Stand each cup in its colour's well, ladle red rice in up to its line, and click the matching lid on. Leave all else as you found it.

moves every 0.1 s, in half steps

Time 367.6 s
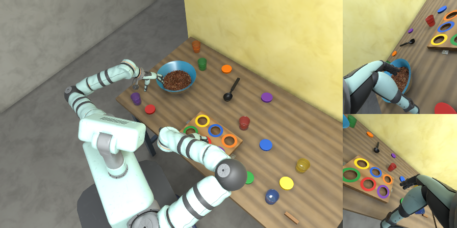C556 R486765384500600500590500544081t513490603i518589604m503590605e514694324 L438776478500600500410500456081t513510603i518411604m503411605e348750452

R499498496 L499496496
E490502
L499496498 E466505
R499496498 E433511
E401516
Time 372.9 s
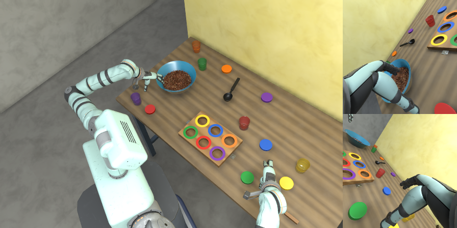C556 R552773349498596528532474591081t513490603i518589604m503590605e516752251 L439776477500600500410500456081t513510603i518411604m503411605e347750452

R502532410459500498500e483476467
R500522427468500498500e487478476
R499514444477500497500e489486481
R498508463483500498500
R500502482
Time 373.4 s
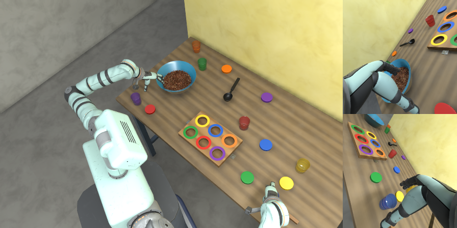C556 R553780330500600501532499595081t513490603i518589604m503590605e512747244 L439776478500600500410500456081t513510603i518411604m503411605e348750452

hold
R498498499
hold
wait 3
R496494498
hold
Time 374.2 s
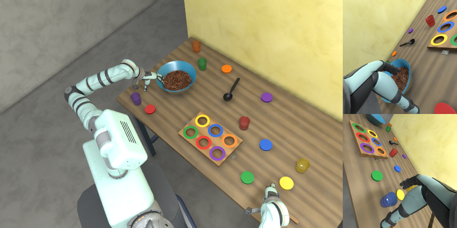C556 R553780330500600500532500595081t513490603i518589604m503590605e512747244 L439776478500600500410500456081t513510603i518411604m503411605e348750452

hold
hold
L513498491500506500500t500495501i500505501m500505500
L533500483500516500500
L561502472500528500500i500505501m500505500
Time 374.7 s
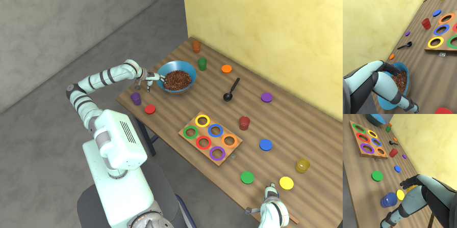C556 R552780330500600500532500595081t513490603i518589604m503590605e512747244 L444776475500600500407500464078t513506604i518416605m503415605e350748454

L586502462500536500500t500495500i500504500m500505500
L597504456500542500500t500495501i500503501m500501500
Re500500500 L601504454499544497500t500484501i500509501m500504500e591458551
Re500500500 L602502452499546497500t500497500i500501500m500501500e600476547
L600502455501546498500t500491500i500506500m500504500e608514539
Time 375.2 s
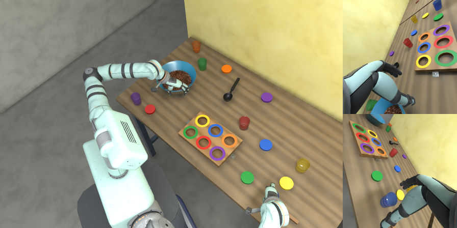C556 R553780330500600500532500595081t513490603i518589604m503590605e512746244 L471778464499600500400499503062t513496605i518422606m504419605e372738468

L599502457499544497500t500505499i500497499m500501500e615550530
L595502457499540497500t500507499i500497499e614564518
L571500464501532498500m500499500
L546500474501522498500t500504500
R497496496 L520498486
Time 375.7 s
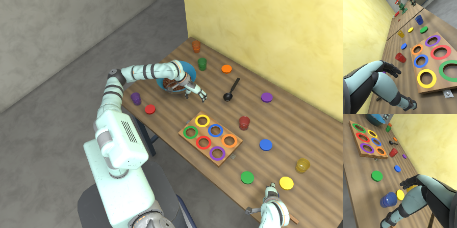C556 R553780330500600500532500595081t513490603i518589604m503590605e512746244 L490780455499600500405499532070t513502604i518420605m504420605e397749473

hold
hold
L498498499
hold
hold
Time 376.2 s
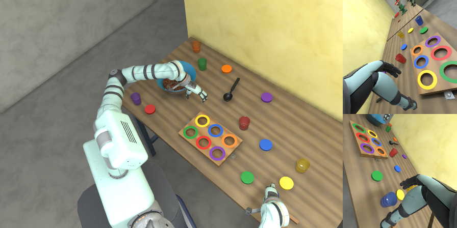C556 R553780330500600500532500595081t513490603i518589604m503590605e512746244 L491780455500600500405500532070t513502605i518420605m504420605e398750472

L498496499
L496494498
hold
hold
hold
B502502503
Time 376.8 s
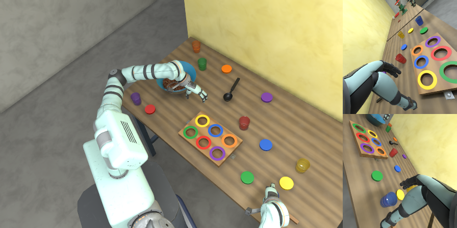C556 R553780329500600500532500595081t513490603i518589604m503590605e512746244 L490779455500600500405500531070t513502605i518420605m504420605e398750473

B509509512
B519520524
B527530535
B534537544
B539542550
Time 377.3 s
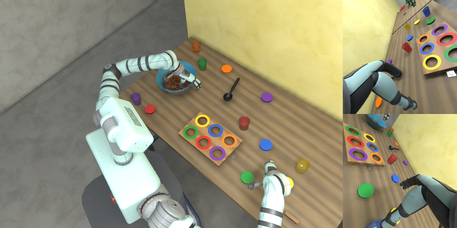C556 R557780359500600500522500597081t513490603i518589604m503590605e526747271 L482779478500600501402500522070t513502605i518420605m504420605e389750486

B540545553
B540544552
B537540548
B532535542
B524527533
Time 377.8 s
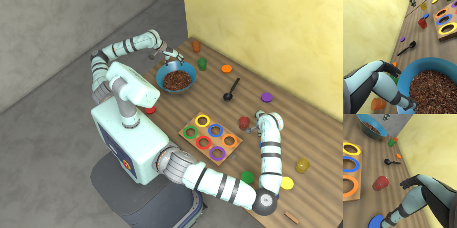C556 R558780417500600500504500600081t513490603i518589604m503590605e543746322 L462780519500600500400500503070t513502605i518420605m504420605e368750509

B516517521
B507507509
hold
hold
hold
